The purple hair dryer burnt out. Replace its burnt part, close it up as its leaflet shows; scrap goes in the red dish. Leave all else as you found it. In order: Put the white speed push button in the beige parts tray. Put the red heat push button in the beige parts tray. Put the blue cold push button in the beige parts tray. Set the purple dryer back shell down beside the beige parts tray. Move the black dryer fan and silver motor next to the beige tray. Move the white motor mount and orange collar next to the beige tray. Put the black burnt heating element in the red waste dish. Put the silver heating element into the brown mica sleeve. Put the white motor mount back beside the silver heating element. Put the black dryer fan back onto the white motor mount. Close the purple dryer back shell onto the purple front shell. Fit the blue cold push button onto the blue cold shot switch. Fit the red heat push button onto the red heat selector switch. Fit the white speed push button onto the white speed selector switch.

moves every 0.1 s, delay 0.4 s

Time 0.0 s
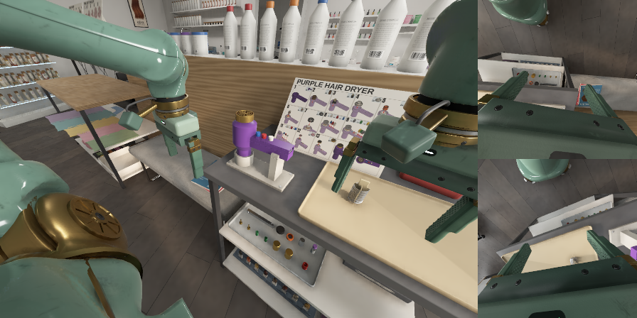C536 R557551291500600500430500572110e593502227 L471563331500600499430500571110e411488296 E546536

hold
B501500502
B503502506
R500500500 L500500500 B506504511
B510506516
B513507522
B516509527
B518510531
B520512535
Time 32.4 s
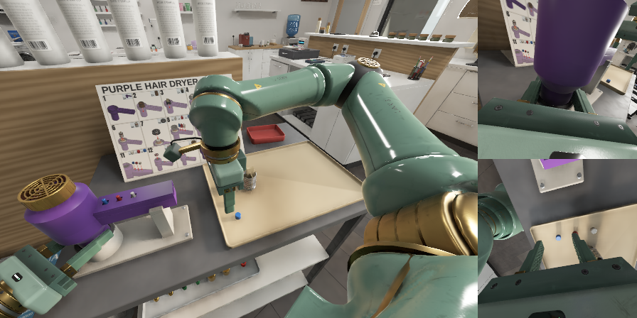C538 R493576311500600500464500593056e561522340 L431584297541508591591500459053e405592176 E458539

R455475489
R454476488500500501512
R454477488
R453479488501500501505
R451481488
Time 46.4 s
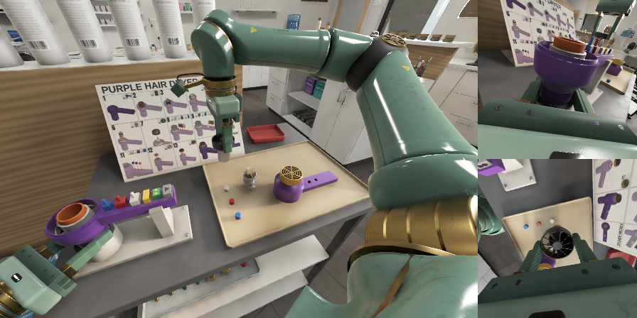C539 R496560343500600500465500594058e568515336 L431584297541508591591500459053e405592176 E458539

R534530525
R527531518
R517529511
R508523505
R503515502
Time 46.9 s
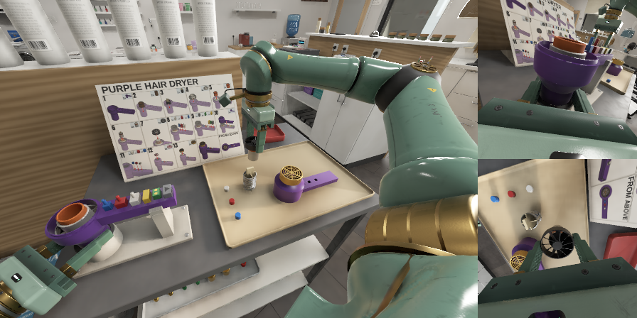C539 R517573359499600500465500594058e586525333 L431584297541508591591500459053e405592176 E458539

R501507500
hold
hold
R500503500499500500520
hold
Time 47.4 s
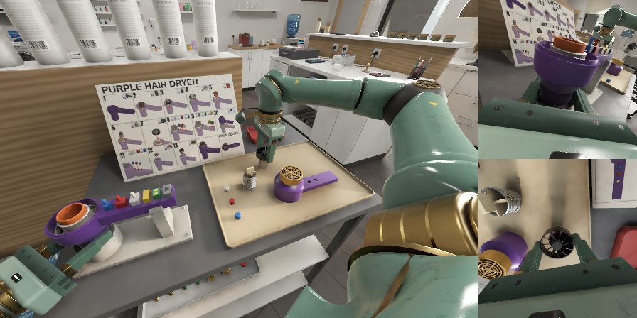C539 R525587365500600500465500594058e591531332 L431584297541508591591500459053e405592176 E458539

hold
R500499499
R498492498
R495479496
R487470490500500500495
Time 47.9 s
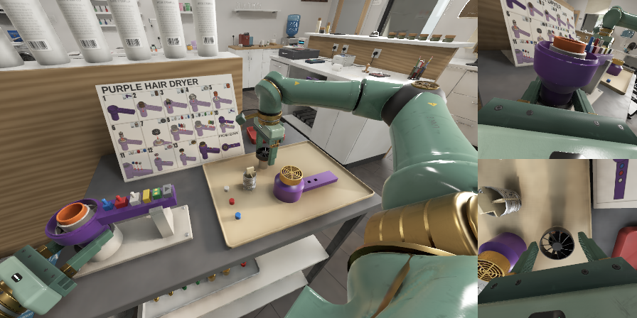C539 R525588365500600500465501594078e590531332 L431584297541508591591500459053e405592176 E458539

R475467482e484480504
R465469475500500500497e477478507
R461474471
R459479470500500500497
R458482470
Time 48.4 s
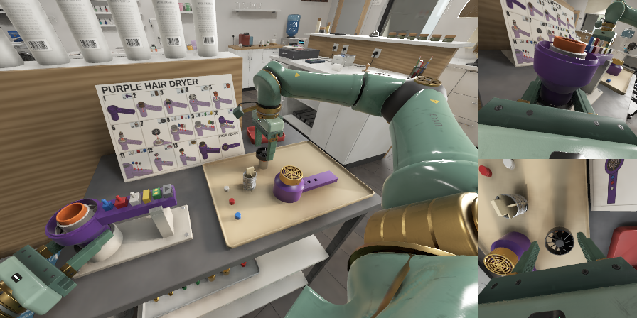C538 R523580363500600500465500594073e589529332 L431584297541508591591500459053e405592176 E458539

R458485469500500500497
R457486469
R456487469499500500497
R456489468
R455490469500500501496
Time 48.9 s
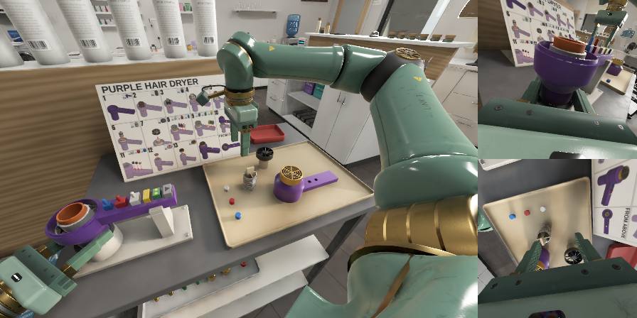C538 R501566347500600500465500594067e573518336 L431584297541508591591500459053e405592176 E458539

R455491469
R455493468500500501497
R455494468
R455494468
R455496468
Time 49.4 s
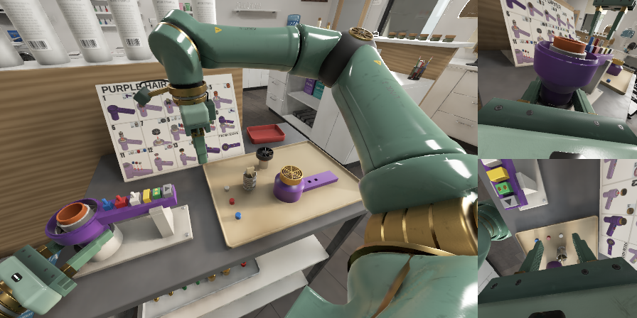C538 R478559329501600500465500594057e550511337 L431584297541508591591500459053e405592176 E458539

R454497468
R454499468
R455502469500500501503
R457506470
R464510475500500501496
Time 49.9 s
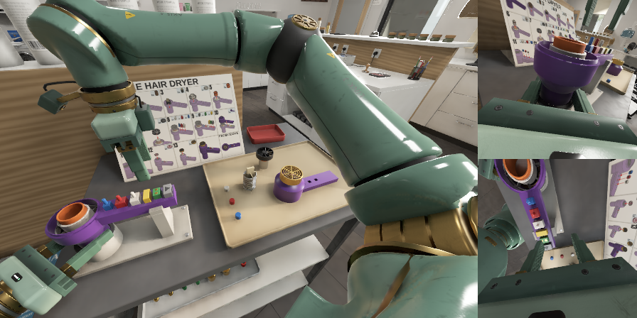C538 R453556311501600500465500594054e523508329 L431584297541508591591500459053e405592176 E458539

R478515485
R490514495
R496507499
R499501500
hold
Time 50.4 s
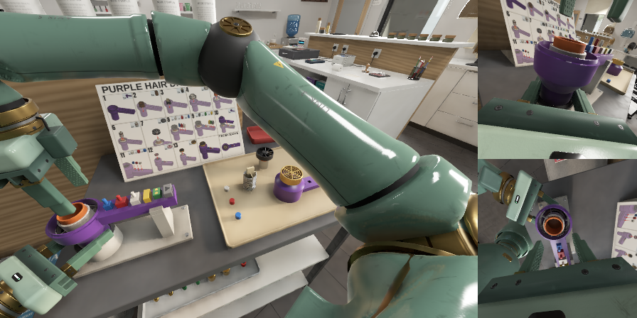C538 R431558294501600500465500594054e500509314 L431584297541508591591500459053e405592176 E458539

hold
hold
hold
R500505500
R500511500
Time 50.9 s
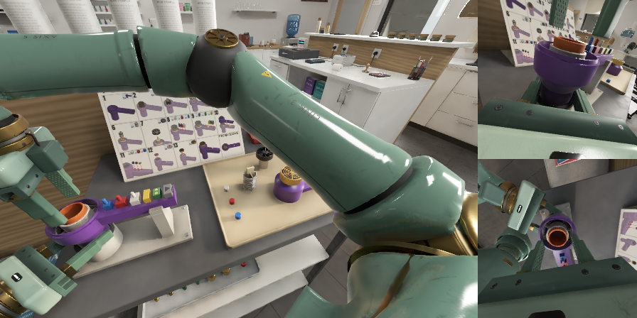C539 R428562293500600500465500594053e498511312 L431584297541508591591500459053e405592176 E458539

R500513500
R500510499
R501506499
hold
hold
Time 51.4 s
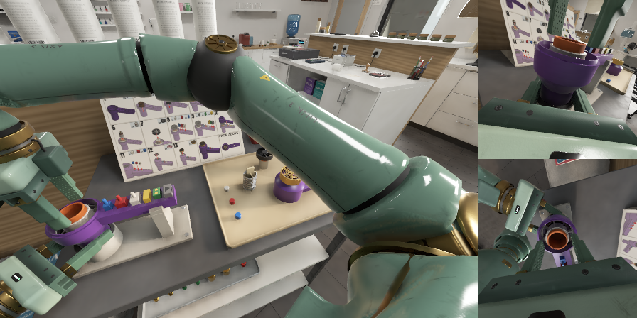C538 R428565293500600500465500594053e498513313 L431584297541508591591500459053e405592176 E458539

hold
R501501500499500500496
hold
hold
R500501499500500499500
R500502500
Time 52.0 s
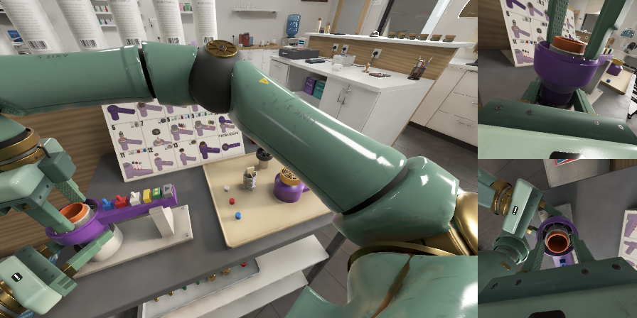C538 R428567293500600500465499594053e498514314 L431584297541508591591500459053e405592176 E458539

R500506500
R500507500
hold
hold
R501500500500500500488
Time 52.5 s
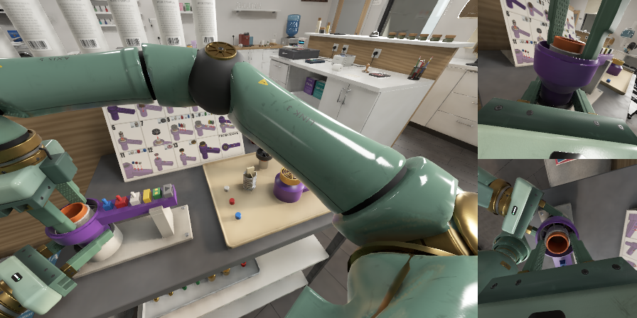C538 R428568293500600500465500594049e498515314 L431584297541508591591500459053e405592176 E458539

hold
hold
hold
hold
hold
